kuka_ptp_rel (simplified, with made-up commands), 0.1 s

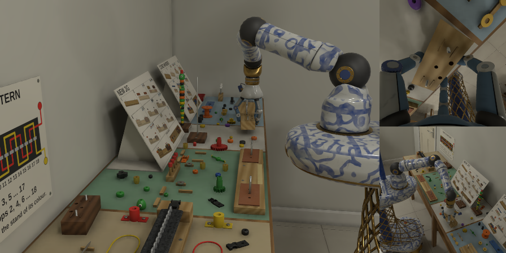R joints 24 68 -59 84 63 64 80, 343 -460 57, 0 0 -100, -100 -8 0, 64, tips 0 -48 147, 30 20 146, -29 20 145. Torso joints 567. Base. Camera 324 1245 503, 16 -95 -27, -99 -16 -1

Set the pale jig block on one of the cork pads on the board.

PTP_REL {A1 -0.99, A2 -2.08, A3 0.20, A4 1.75, A5 -1.51, A6 -0.44, A7 -5.57}
GRIP(45.3)
